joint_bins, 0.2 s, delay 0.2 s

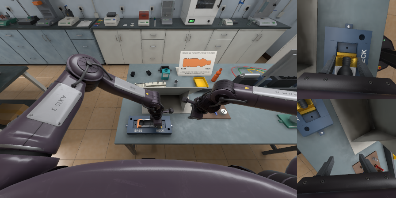R joints 104 66 -122 126 -62 -25 -106, 435 -271 173, 34 -5 -94, 88 -33 33, 69. L joints 93 -3 -130 88 -39 4 -88, 409 -76 58, 0 -19 -98, -100 0 0, 56. Torso joints 817. Base. Head 0 53. Camera 130 -3 719, 59 0 -80, 0 -100 0

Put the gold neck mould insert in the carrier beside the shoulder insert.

128 128 128 128 128 128 128 161 128 128 128 128 128 128 128 162 128 128 128 128 128 128
